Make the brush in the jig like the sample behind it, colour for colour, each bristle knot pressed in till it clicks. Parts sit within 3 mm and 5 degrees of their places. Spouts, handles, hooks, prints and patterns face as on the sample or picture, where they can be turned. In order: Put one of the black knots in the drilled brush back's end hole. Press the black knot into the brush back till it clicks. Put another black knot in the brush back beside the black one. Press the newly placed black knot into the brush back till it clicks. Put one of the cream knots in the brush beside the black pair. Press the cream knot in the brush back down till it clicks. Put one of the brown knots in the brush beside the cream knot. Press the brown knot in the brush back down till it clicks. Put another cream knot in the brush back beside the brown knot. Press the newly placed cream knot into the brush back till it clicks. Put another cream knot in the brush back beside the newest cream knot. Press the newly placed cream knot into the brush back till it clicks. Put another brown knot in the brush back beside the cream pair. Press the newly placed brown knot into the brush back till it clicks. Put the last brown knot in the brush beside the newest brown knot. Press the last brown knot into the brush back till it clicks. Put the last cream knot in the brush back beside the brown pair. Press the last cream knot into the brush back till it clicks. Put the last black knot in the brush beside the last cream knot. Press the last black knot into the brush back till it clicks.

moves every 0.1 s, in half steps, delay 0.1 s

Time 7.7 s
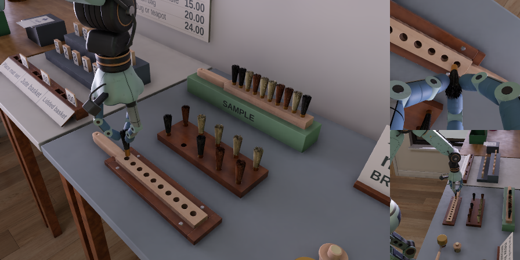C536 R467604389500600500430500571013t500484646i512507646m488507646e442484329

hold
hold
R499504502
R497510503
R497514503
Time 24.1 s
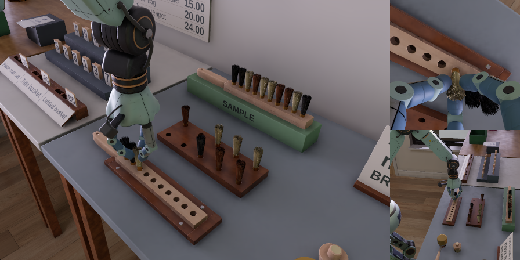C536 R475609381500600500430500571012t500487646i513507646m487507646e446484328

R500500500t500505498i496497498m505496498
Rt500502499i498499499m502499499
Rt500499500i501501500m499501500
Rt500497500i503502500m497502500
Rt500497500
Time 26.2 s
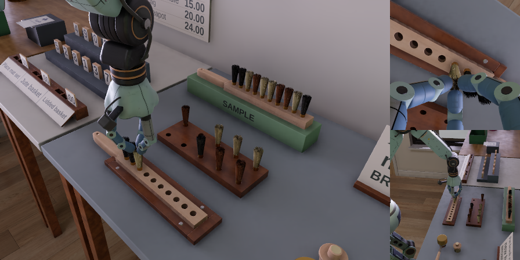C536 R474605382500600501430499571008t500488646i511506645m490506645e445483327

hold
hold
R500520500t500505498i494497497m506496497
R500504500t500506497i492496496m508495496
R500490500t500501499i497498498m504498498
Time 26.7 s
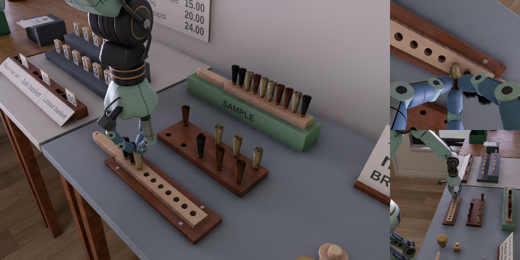C536 R474605382500600501430500571008t500488645i511506645m490506645e445483327

R502478505t500492501i505503501m495504501
R515476528t500487502i510507502m489507502
R530482553t500488502i511507502m488507502
R543494574
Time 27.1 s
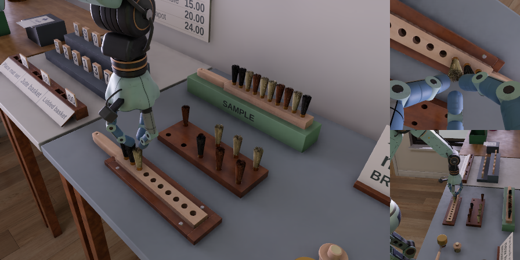C536 R476602384500600500430500571017t500482646i514508646m487508646e445483326

R550500585t500497500
R552504590m498501500
R553506593
R552506590
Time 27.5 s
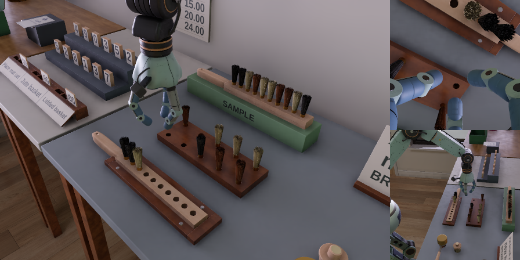C536 R486601402500600500430500571033t500475647i521512646m479512647e451493337

R548506584
R536504565
R523502540
R510500519
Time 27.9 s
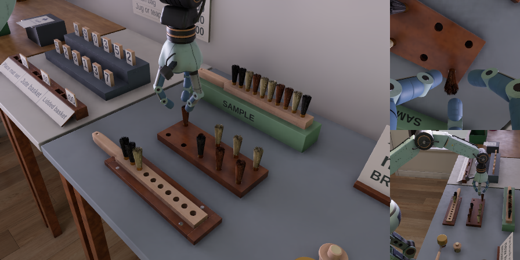C536 R496602419500600499430500571034t500475647i521512647m478513647e457508348

R504500506
hold
hold
R500514500t500501500i499500500m501500500
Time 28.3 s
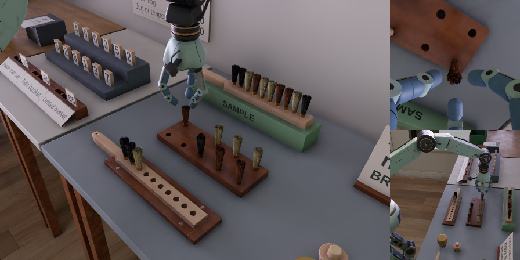C536 R497602422500600500430500571034t500475647i521512647m478513647e458511350

R500526500t500504498i495497498m505497498
R500530500t500501500i500499500m501500500
R500528500t500503499i496498499m504498499
R500520500t500503501i498499501m502499501
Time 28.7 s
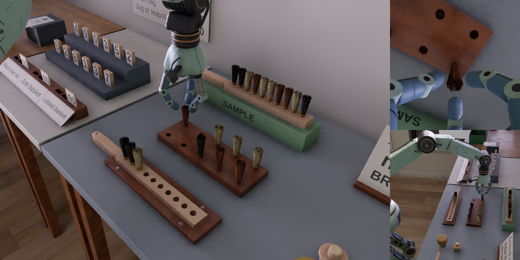C536 R497606422500600500430500571029t500477646i519511646m481511646e459513351

Ri497499501m503498501
R500504500t500503501i497498501m503498501
Rt500505500i496498500m504497500
Rt500505500i495497500m505497500
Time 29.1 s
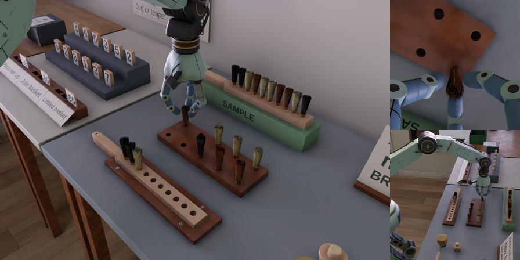C536 R497609422500600500430500571023t500480647i517510647m483510647e459514351

R500496500t500505500i495497500m505497500
R500484500t500501500i500499500m505497500
R499470497t500503498i496497497m504498497
R494458483t500507497i491495495m508495495
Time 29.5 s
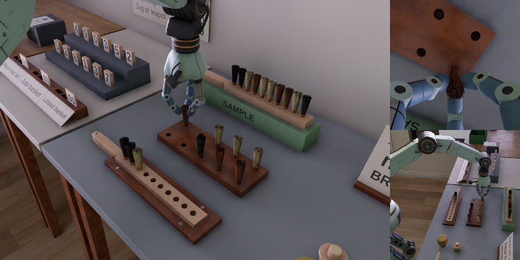C536 R497608422500600500430500571016t500484647i514508648m487508648e459513351

R488452465t500506497i493497496m505497496
R480462438t500505498
R474480416i494497497
R466496408
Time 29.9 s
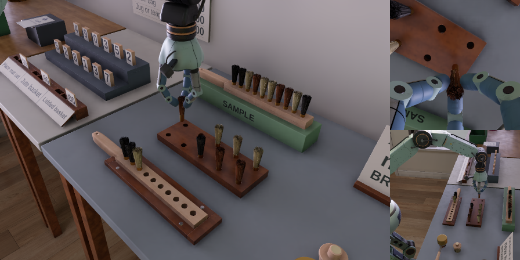C536 R495599414500600501430500571014t500485646i513508646m488507646e456502344

R461504411t500505498i493496497m506496497
R456508411t500504498i494497497m505496497
R458510412t500505498i493496497m506496497
R460512412t500504498i494497498
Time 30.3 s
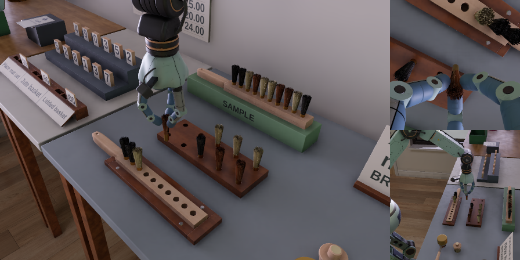C536 R487600395500600501430500571013t500485646i513507646m488507646e450489332

R463516422t500505498i494497497
R475520449t500504498m505497497
R490522477i495497497
R497516492m505497498
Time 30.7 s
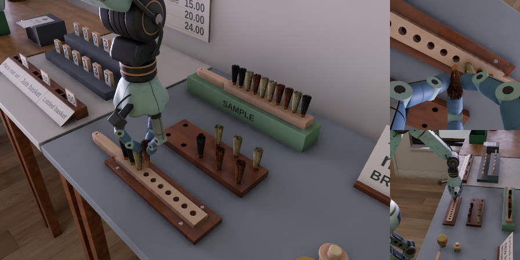C536 R479603379500600501430500571013t500485646i513507646m488507646e446482324

hold
Ri495498498
hold
hold
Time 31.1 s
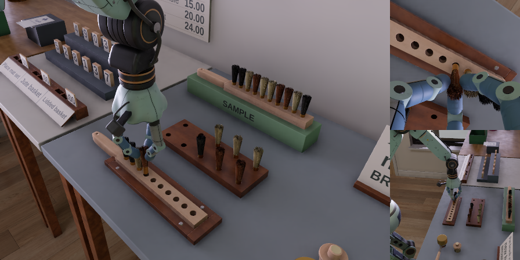C536 R479605378500600500430500571013t500485646i513507646m487507646e446482324

R500502500
R499504502
R499510502
R502516501
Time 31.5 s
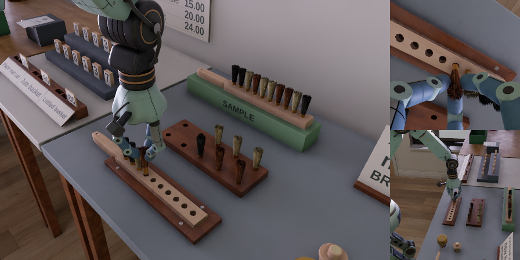C536 R479605378500600500430500571013t500485646i513508646m487507646e446482325

R500518500
R500516500
hold
hold
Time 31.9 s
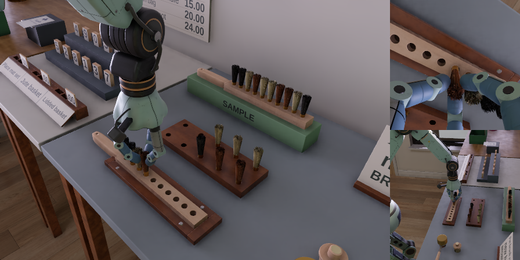C536 R479609378500600500430500571013t500485646i513508646m487507646e447484327

R500500500
hold
Rt500503499i496498498m504498498
Rt500501499i499499499m501499499
Rt500499500i501501500m499501500
Rt500497500i503502500m497502500
Rt500497500
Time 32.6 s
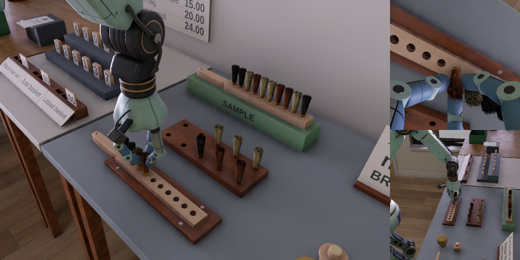C536 R479609378500600500430500571016t500484646i514508646m486508647e447484327

hold
Rm498501500
R500490500t500499500i501500500
R500478500
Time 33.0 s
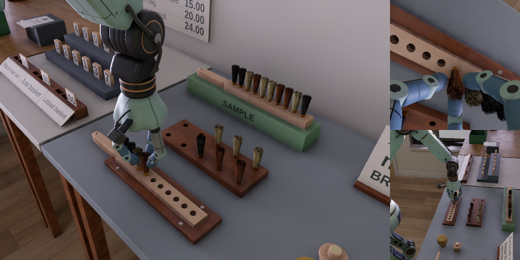C536 R479609378500600500430500571021t500482646i516510646m484509646e447484327

R498476499
R498482499t500504500i496498500m504498500
R498488499
Rt500504500m504498500
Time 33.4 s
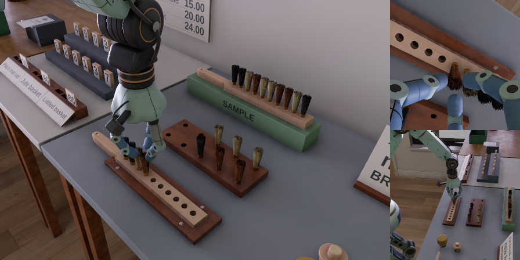C536 R478604378500600500430500571019t500483646i515509646m485509647e446482324

R500502500
R499506502t500503499i496498498m504497498
R499512502t500502500i498499500m502499500
R500518500t500502499i497498498m503498498
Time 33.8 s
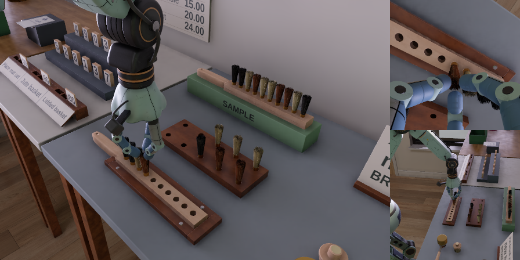C536 R478605378500600500430500571010t500487646i511507645m489506646e446482324

R501522498
R499528497i498498499m503498499
R498532499
R498534499
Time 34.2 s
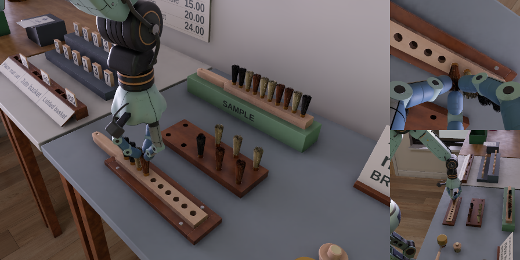C536 R478606378501600501430500571010t500487645i511507644m489506645e446482325

hold
hold
R500520500t500504499i494496498m506496498
R500504500t500506498i492496497m508495497
R500492500t500502500i497498499m504498499
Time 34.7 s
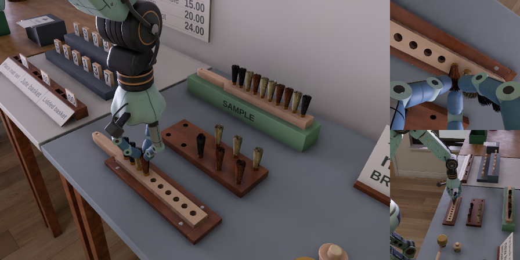C536 R478606378501600501430500571010t500487645i511506644m489506645e446483325

R504480502t500492501i505503501m494503501
R524474514t500487502i511506502m489507502
R548478530t500488502i511507502m488507502
R570492546t500493501
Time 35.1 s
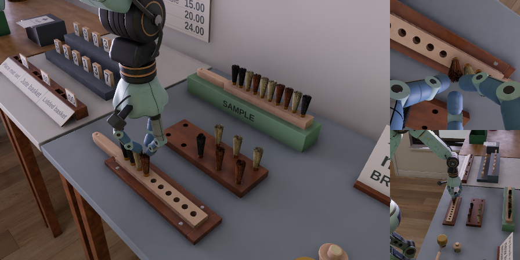C536 R480602379500600500430500571017t500482646i514508645m486508645e446482324

R581500555
R587504557
R587506557i501500500
R587506557
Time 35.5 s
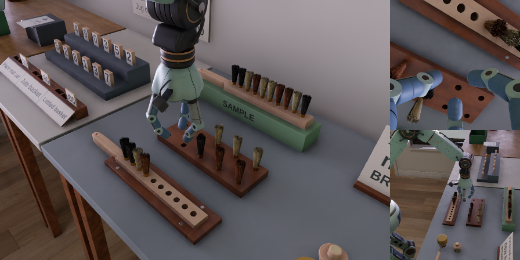C536 R497601390500600500430500571033t500475647i521513646m479512647e455491332

R578506553
R561504540
R538502524
R519502512
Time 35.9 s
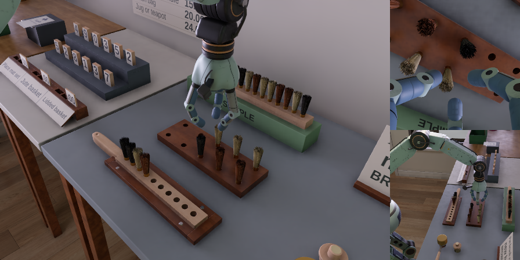C536 R514602401499600500430500571034t500475647i522512646m479512647e465504340

hold
R500500500
hold
R500502500t500501500m501500500
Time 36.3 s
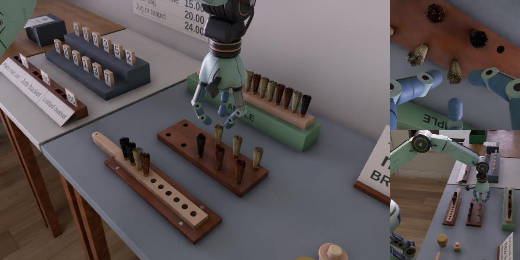C536 R516602403500600500430500571034t500475647i522512646m479512647e466506341

R500514500t500504498i495497498m505497498
R498526499t500502500i498499500m502499500
R498530499t500503499i496498499m503498499
R499528497t500502501i498499501m502499501
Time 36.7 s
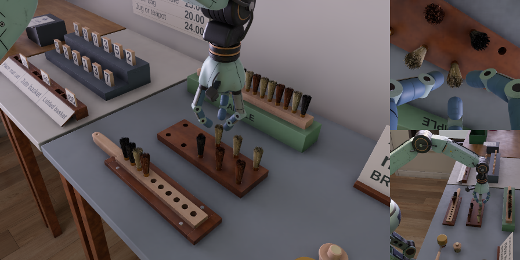C536 R516605403500600500430500571028t500478646i519511646m481511646e467507341

R501518498t500504501i497498501m503498501
R500508500i497498501m503498501
Rt500505500i496498500m504497500
R500502500t500506500i495497500m505497500
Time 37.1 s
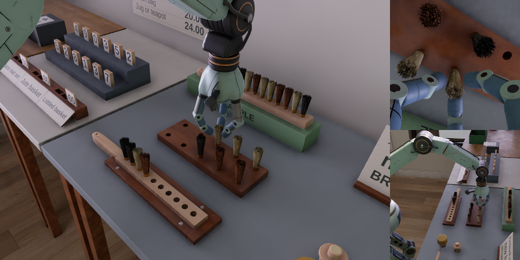C536 R516609403500600500430500571022t500481647i517509647m484509647e467508342

Rt500506500i495497500m505497500
R500498500t500501499i499499499m502499499
R500486500t500504497i495497496m506497496
R498472499t500507496i491495494m509494494
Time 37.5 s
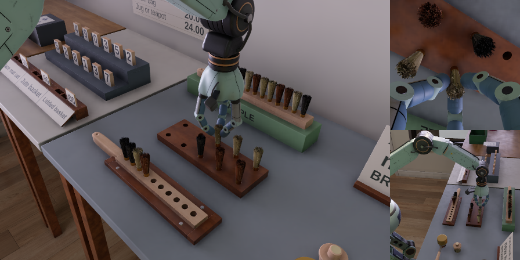C536 R516609403500600500430500571016t500485648i514508648m486508648e467508342

R484458496
R467452491i492496496m508495496
R443464481
R424480469i493496497
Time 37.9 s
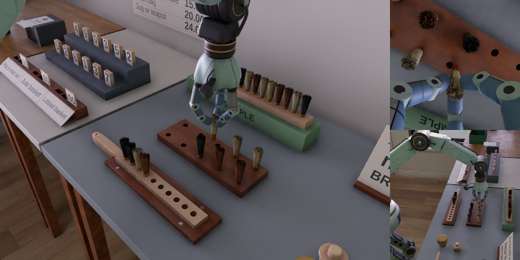C536 R513601402500600500430500571013t500485646i513507646m487507646e464502339

R423494451
R433504436
R441510428
R441510426
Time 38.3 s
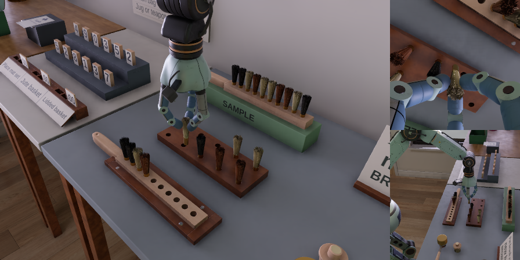C536 R497599391501600501430500571013t500486646i513507646m488507646e454490331

R443512429
R448516436
R467520459
R484522481
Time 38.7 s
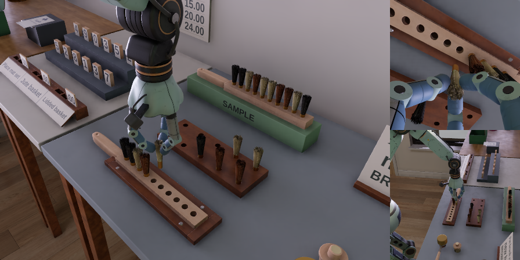C536 R485602376500600501430500571013t500486646i513507646m488507646e448482323

R496514494
Rt500505498i494498498m506495497
R500500500t500504498i496499498m504496497
hold
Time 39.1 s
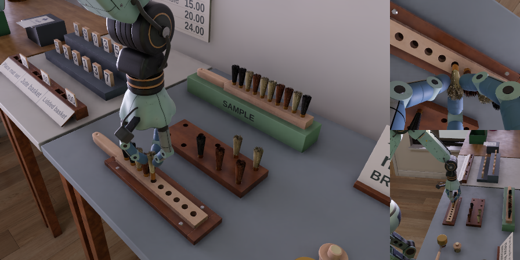C536 R483605374500600500430500571013t500486646i513507646m488507646e447482323

Ri496498498
R500502500
R501504498
R501510498
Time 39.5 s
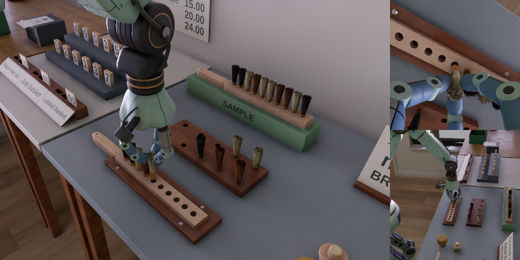C536 R483605374500600500430500571013t500485646i512508646m487507646e447482323

R501516498
R500518500
R500514500
R500510500
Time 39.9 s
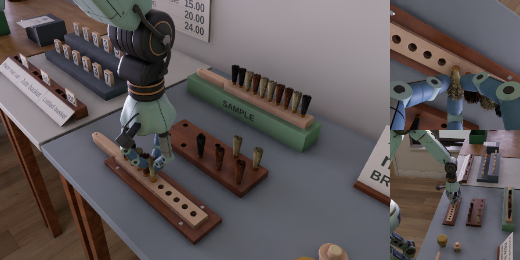C536 R483608373500600500430500571014t500485646i513508646m487507646e448483324

hold
R500500500
hold
Rt500503499i497498499m504497499
Rt500501500i499499500m501499500
Rt500499500i501501500m499500500
Rt500497500i502501500m498501500
hold
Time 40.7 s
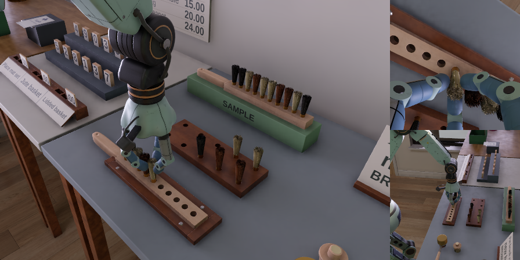C536 R483609373500600500430500571016t500484646i513508646m486508646e449483325

hold
R500498500t500499500i501501500m499501500
R500488500t500499500i502501500m499501500
R500480500t500499500m499501500
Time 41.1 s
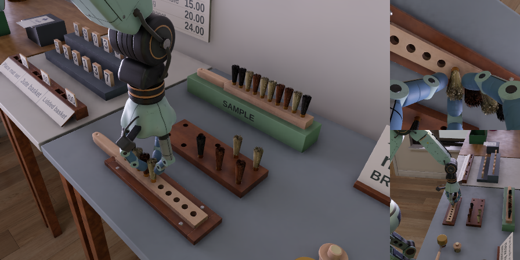C536 R483609373500600500430500571020t500482646i515509646m484509646e449483325

R498478499t500499500
R497480501t500504500i497498500m504498500
R499488502
Rt500504500
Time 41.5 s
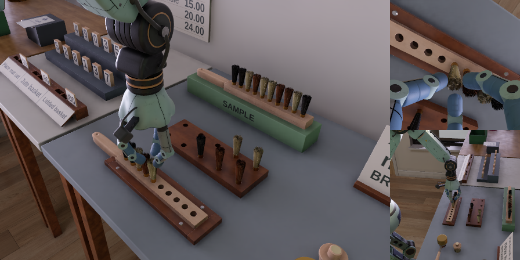C536 R483604373500600500430500571018t500483646i515509646m485508647e447481322

R500502500t500504500i497498500m503498500
R500506500t500502499i498498499m503498498
R500512500t500503499i496498499m504497498
R500518500t500501500i499500500m502499500
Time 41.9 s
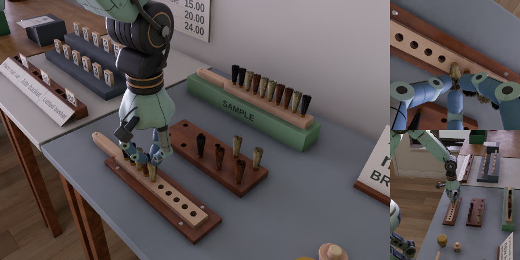C536 R483605373500600500430500571010t500487646i512507646m489506646e447481323

R498522499t500502499i497499499m503498499
R498530499
R498534499
R498536499t500502500
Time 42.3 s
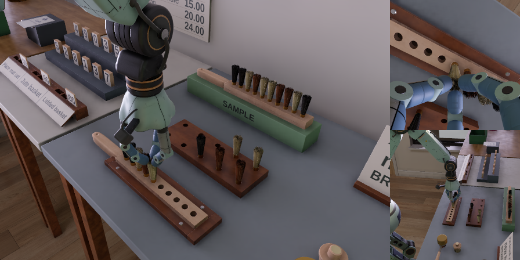C536 R483606373501600501430500571009t500488645i512506645m490506645e448482323

hold
R498536499
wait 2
R498520499t500505499i494497498m507496498
R498504499t500506498i492496497m508495497
R500490500t500502499i496498498m504498498
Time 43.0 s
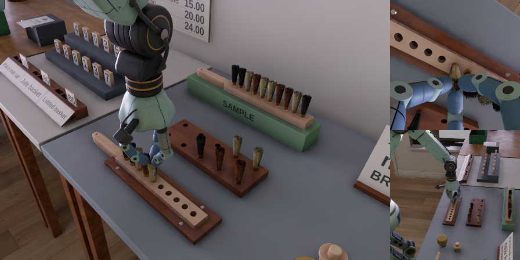C536 R483606373501600501430500571009t500488645i511506645m490506645e447482323

R506480502t500492501i505503501m494503501
R530474512t500486502i511506502m489507502
R557480525i511507502m488507502
R582492538
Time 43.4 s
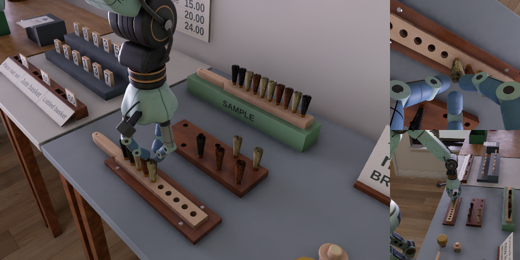C536 R485602375500600500430500571017t500482646i514508646m486508645e448481322

R594502545i503502500
R597506544
R598506545
R597504544
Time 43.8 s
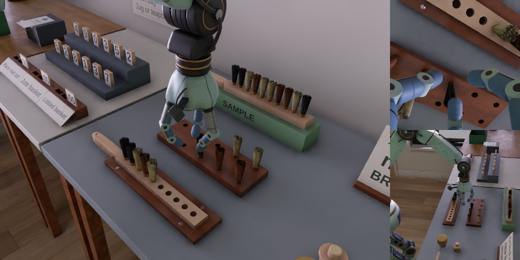C536 R504601383500600500430500571033t500475647i521512647m479512646e458490329

R589504541
R567504532
R544504520
R520502510
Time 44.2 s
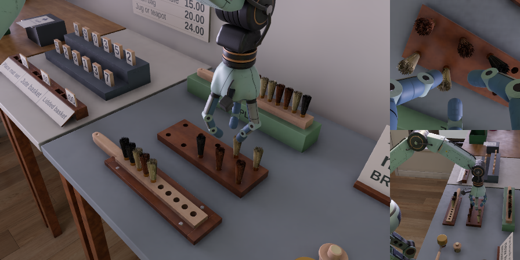C536 R523602392499600500430500571034t500475647i521513647m478512646e469502335

R506500502
hold
hold
R500514500t500501500
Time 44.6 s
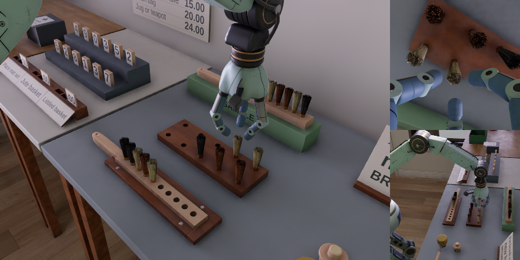C536 R526602393500600500430500571034t500475647i521513647m478512646e471504336

R498526499t500504498i496497498m505497498
R498532499t500502500i498499500m502499500
R500530500t500503499i497498499m503498499
R500518500t500503501i498499501m502499501
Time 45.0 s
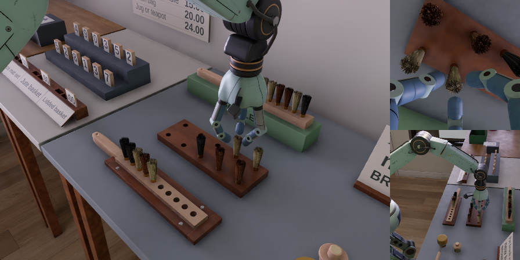C536 R526607393500600500430500571028t500478646i519511646m481511646e471506337

R500506500t500504501i497498501m503498501
R498504499t500504501
Rt500505500i496498500m504498500
R500500500t500506500i495497500m505497500
